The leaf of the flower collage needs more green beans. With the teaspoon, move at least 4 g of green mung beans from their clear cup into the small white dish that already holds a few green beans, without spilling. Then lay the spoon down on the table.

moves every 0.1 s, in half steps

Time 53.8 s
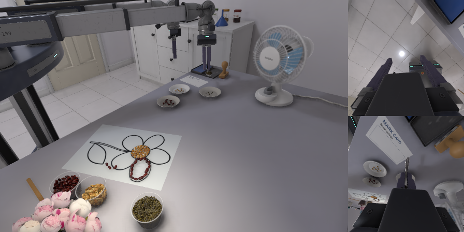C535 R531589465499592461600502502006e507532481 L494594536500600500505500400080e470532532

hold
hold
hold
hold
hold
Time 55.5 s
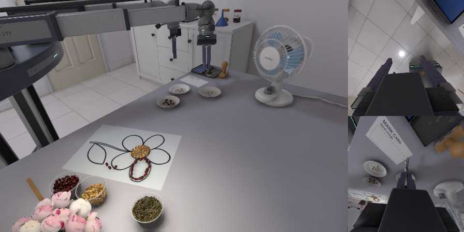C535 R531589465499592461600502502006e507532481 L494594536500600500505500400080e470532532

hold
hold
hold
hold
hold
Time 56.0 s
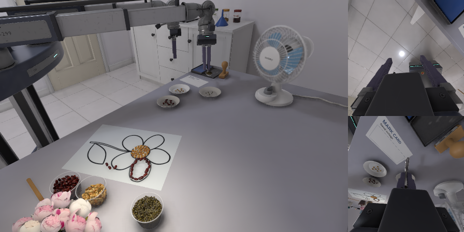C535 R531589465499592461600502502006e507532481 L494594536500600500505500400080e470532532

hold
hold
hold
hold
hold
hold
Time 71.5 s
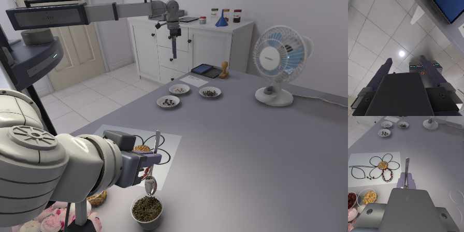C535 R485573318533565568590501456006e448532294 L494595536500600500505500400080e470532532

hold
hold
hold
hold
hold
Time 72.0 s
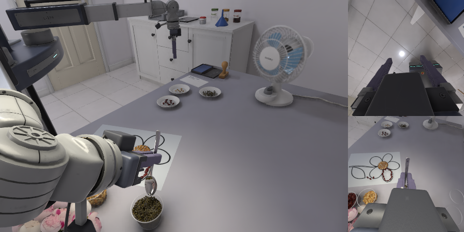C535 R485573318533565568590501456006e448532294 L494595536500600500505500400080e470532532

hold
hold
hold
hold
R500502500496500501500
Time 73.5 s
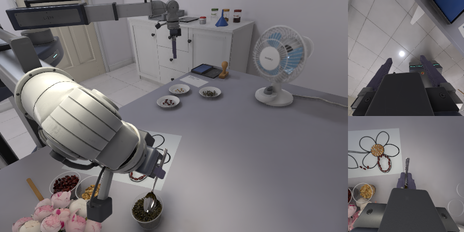C535 R486587319520589542590501456006e455532310 L494595536500600500505500400080e470532532

R498522501475500512500
R499518498475500512500
R498516497475500512500
R499514498473500514500
R498510501473500514500
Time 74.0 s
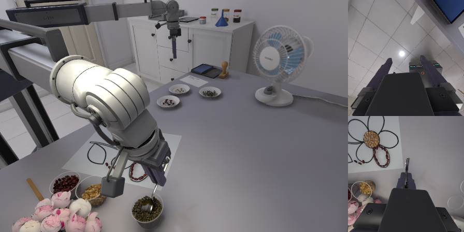C535 R486593318509597521590502456006e460532321 L494595536500600500505500400080e470532532

R499508503475500512500
R501504504475500512500
R502500506475500512500
R503498508473500514500
R503494508473500514500
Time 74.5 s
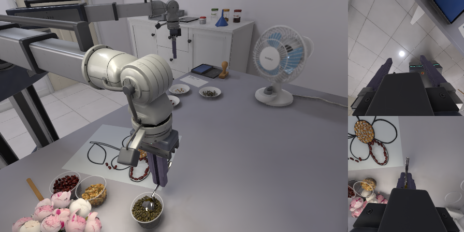C535 R486595319498600499589502455006e467532334 L494595536500600500505500400080e470532532

R503492508475500512500
R502488506475500512500
R502486506475500512500
R501482504475500512500
R501480504476500514500
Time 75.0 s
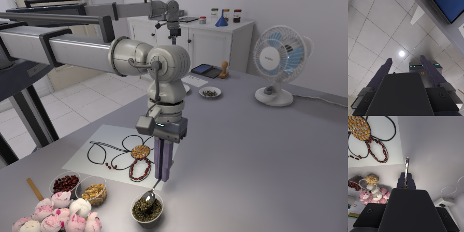C535 R487592321487596477589502455006e473532347 L494595536500600500505500400080e470532532

R498476501476500514500
R498474501475500512500
R496472498476500511500
R497474499481500511500
R498480497486500507500
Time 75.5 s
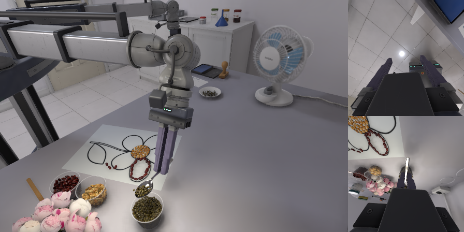C535 R487588321477589460589502455006e478532357 L494595536500600500505500400080e470532532

R499486498491500504500
hold
R498494501498500501500
hold
hold
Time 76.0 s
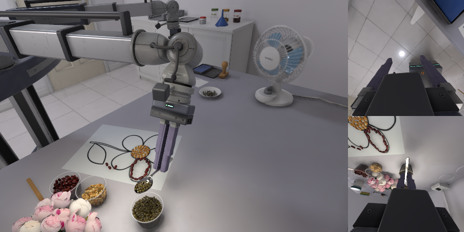C535 R487585321475585454589502455006e479532359 L494595536500600500505500400080e470532532

hold
hold
hold
R497498499
hold
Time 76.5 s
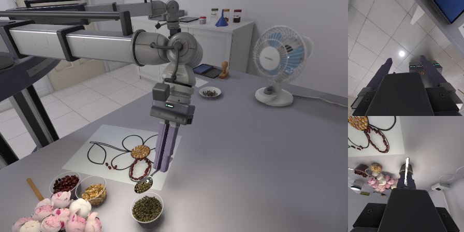C535 R487586321475585455589502454006e479532359 L494595536500600500505500400080e470532532

hold
hold
hold
hold
hold
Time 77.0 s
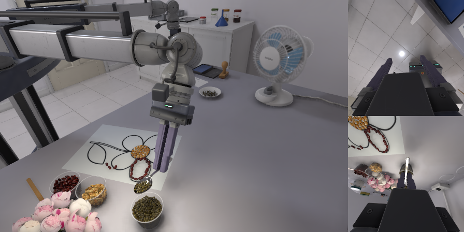C535 R487586320475586455589502454006e479532359 L494595536500600500505500400080e470532532

hold
hold
hold
R499496498
hold
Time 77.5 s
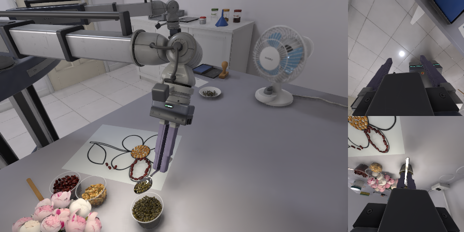C535 R487586320475585455589502454006e479532359 L494595536500600500505500400080e470532532

hold
hold
hold
hold
hold
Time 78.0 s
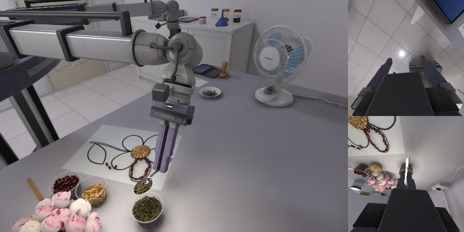C535 R487585320475585454589502454006e479532359 L494595536500600500505500400080e470532532

hold
hold
hold
hold
hold
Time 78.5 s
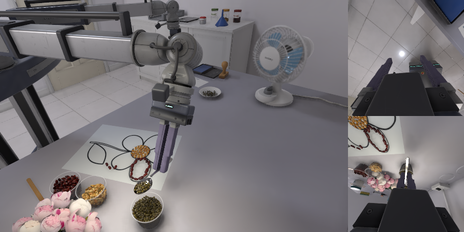C535 R487585320475585454589502454006e479532359 L494595536500600500505500400080e470532532

hold
hold
hold
hold
hold
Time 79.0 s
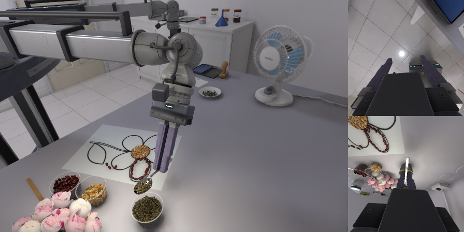C535 R487585320475585454589502454006e479532359 L494595536500600500505500400080e470532532

hold
hold
hold
hold
hold
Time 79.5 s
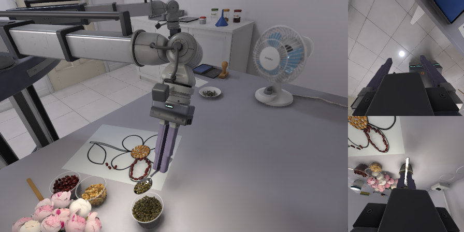C535 R487585320475585454589502454006e479532359 L494595536500600500505500400080e470532532

hold
hold
hold
hold
hold
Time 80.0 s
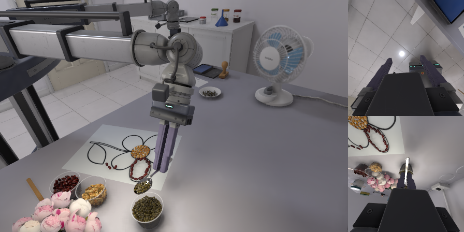C535 R487585320475585454589502454006e479532359 L494595536500600500505500400080e470532532

hold
hold
hold
hold
R499498503
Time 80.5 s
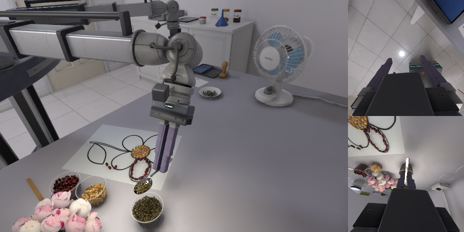C535 R487585320475585454589502454006e479532359 L494595536500600500505500400080e470532532

R500498507
R502496513500498500500
R505496525
R511496538500496500500
R515498555500494500500
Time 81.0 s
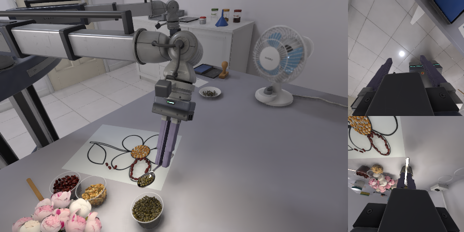C535 R488585325475585454590502456006e480532363 L494595536500600500505500400080e470532532

R520498569500494500500
R523498581500492500500
R527498590500492500500
R528498599500490500500
R528498599500490500500
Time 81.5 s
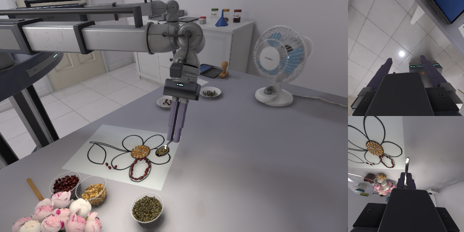C535 R494585345479585452593502462006e483532382 L494595536500600500505500400080e470532532

R528498599502490499500
R528498599502492499500
R530498598500492500500
R530496598500490500500
R528498599500490500500
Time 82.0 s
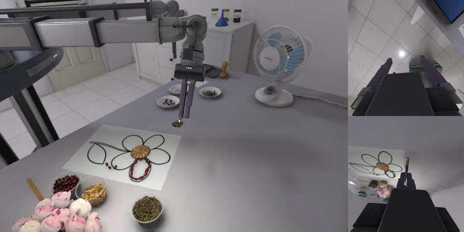C535 R502585370483585451595502470006e488532404 L494595536500600500505500400080e470532532

R528498599502490499500
R528498599502490499500
R531498600500490500500
R530498598500492500500
R530498598501490502500
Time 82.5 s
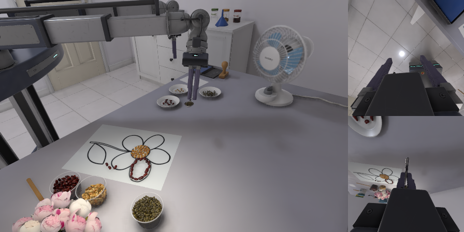C535 R509585393487585449597502478006e493532426 L494595536500600500505500400080e470532532

R527498597503490501500
R528498599502490499500
R528498599500492500500
R529496596500490500500
R530498598500490500500
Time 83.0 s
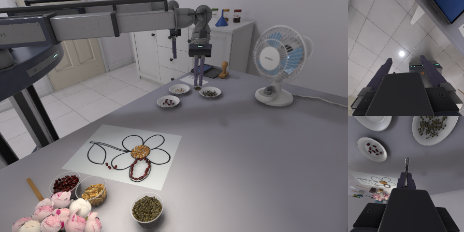C535 R517585420491585449599502487006e498532448 L494595536500600500505500400080e470532532

R529498596502490499500
R527498597502490499500
R528498595500490500500
R528498595503492501500
R528502595504492499500
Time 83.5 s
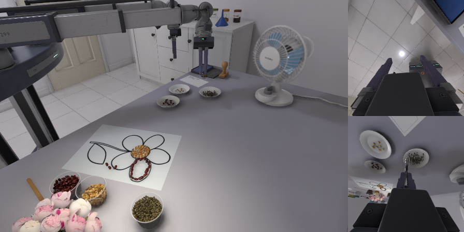C535 R525586445495586448600502495006e504532470 L494595536500600500505500400080e470532532

R524506585509492499500
R522510575513492498500
R517512561516494499500
R513512547517496500500
R509508530513496501500
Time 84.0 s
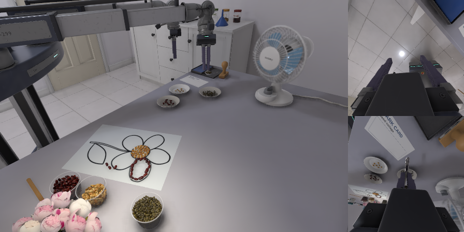C535 R530589462498590457600502501006e507532481 L494595536500600500505500400080e470532532

R505504518507498500500
R501500509504498499500
R499498503502500499500
hold
hold
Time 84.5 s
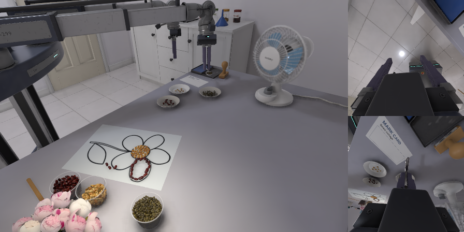C535 R531590465499592461600502502006e508532481 L494595536500600500505500400080e470532532

hold
hold
hold
hold
hold
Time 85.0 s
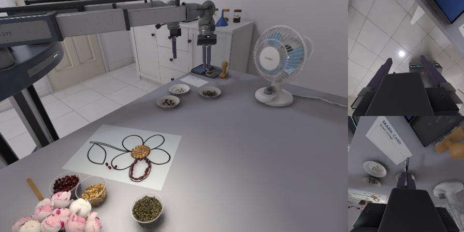C535 R531590465499592461600502502006e508532481 L494595536500600500505500400080e470532532

hold
hold
hold
hold
hold
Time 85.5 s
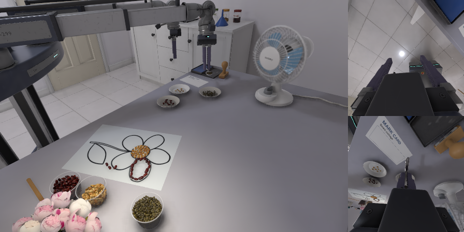C535 R531590465499592461600502502006e508532481 L494595536500600500505500400080e470532532

hold
hold
hold
hold
hold
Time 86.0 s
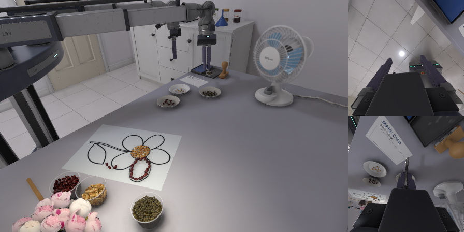C535 R531590465499592461600502502006e508532481 L494595536500600500505500400080e470532532

R497498499503500501500
R497502499507500500500
R499508498514500500500
R500510500520500501500
R499512498524500500500
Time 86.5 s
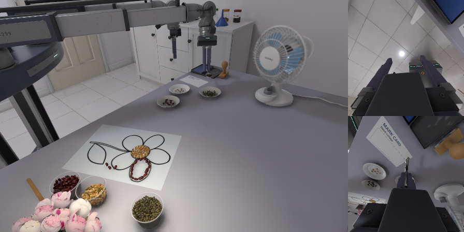C535 R531591465499595468600502502006e508532477 L494595536500600500505500400080e470532532

R497512499529500500500
R499510498532500500500
R499506496532500500500
R499504496532500500500
R498500494529500500500
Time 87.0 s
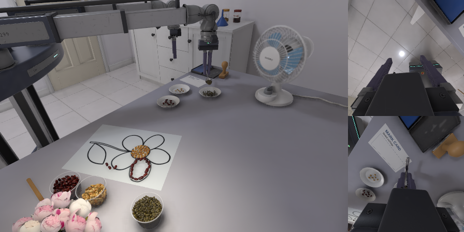C535 R531595464498600494600502503006e508532463 L494595536500600500505500400080e470532532

R498496494529500500500
R499492491530500501500
R499490491532500500500
R499486488532500500500
R498484489530500499500
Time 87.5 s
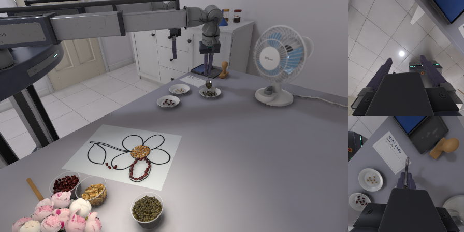C535 R531594463498599517600502503006e508532447 L494595536500600500505500400080e470532532

R499480488529500500500
R498478487530500501500
R498474487530500501500
R499470484532500500500
R499466484532500500500
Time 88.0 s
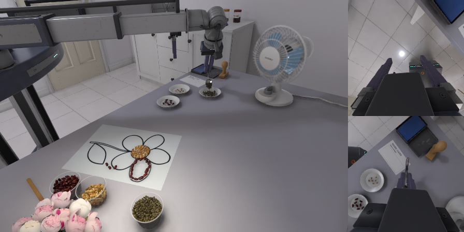C535 R531588459497590544600501504006e507532431 L494595536500600500505500400080e470532532

R499464484530500501500
R499462484529500500500
R499460484529500500500
R499456481530500501500
R499456481529500500500
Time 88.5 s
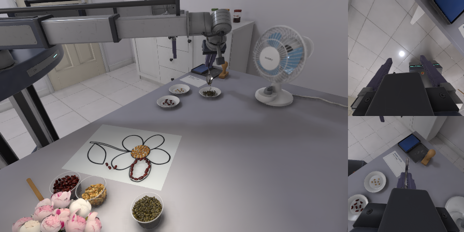C535 R531579455497576565600501504006e508532415 L494595536500600500505500400080e470532532

R499460484524500500500
R498470487517500500500
R498480487510500500500
R498488475
R498494458502500499500
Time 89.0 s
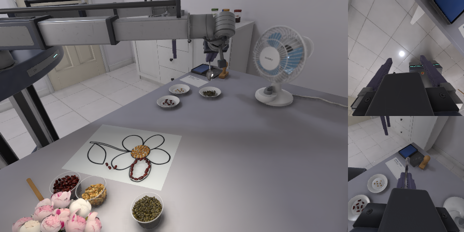C535 R531573451497566575600500504006e508532406 L494595536500600500505500400080e470532532

R500500435499500498500
R498508419494500499500
R496524409483500500500
R495540404471502500500
R497554406461502500500
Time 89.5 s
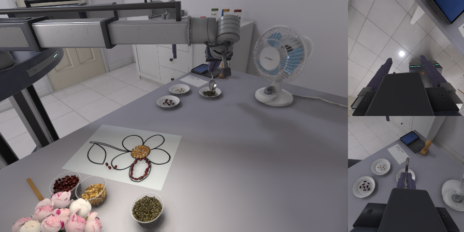C535 R531578431498573568600500503006e507532392 L494595536500600500505500400080e470532532

R499558409453500498500
R499558409448500499500
R498550407446500498500
R496542409447500497500
R496532416447500497500
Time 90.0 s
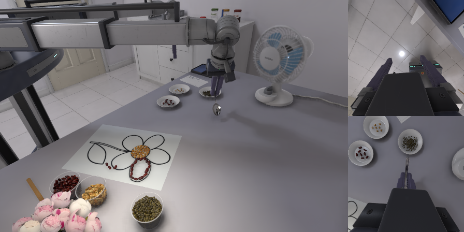C535 R531591408499595533600500503006e506532392 L494595536500600500505500400080e470532532

R497522432448502499500
R498512451447500500500
R499502474447500500500
R498492489448500499500
R499482498452500496500
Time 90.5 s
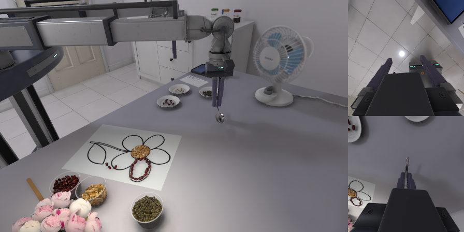C535 R530594396500599488600501502006e506532406 L494595536500600500505500400080e470532532

R498478501456500499500
R499478503467500498500
R498484501478500500500
R497490499
hold
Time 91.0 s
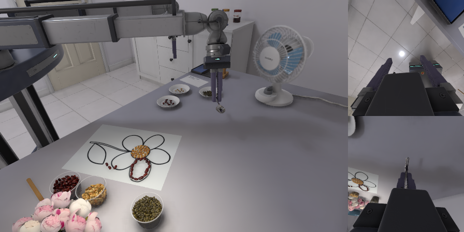C535 R530590396500593464600500502006e505532419 L494595536500600500505500400080e470532532

hold
hold
hold
hold
hold
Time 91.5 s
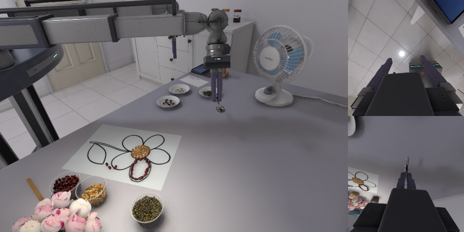C535 R530590397500593464600501502006e505532419 L494595536500600500505500400080e470532532

hold
hold
hold
hold
hold
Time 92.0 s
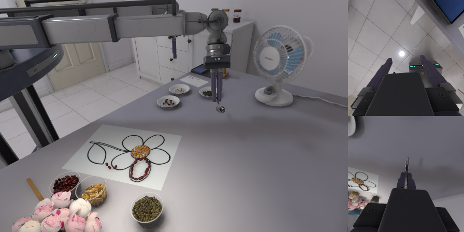C535 R530590397500593464600501502006e505532419 L494595536500600500505500400080e470532532

hold
hold
hold
hold
hold
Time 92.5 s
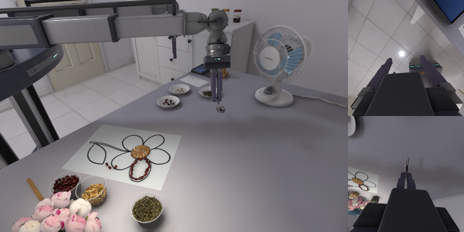C535 R530590397500593464600501502006e505532419 L494595536500600500505500400080e470532532

hold
hold
hold
R498502501 L498502501
R498514501e498518501 L498514501e500518500
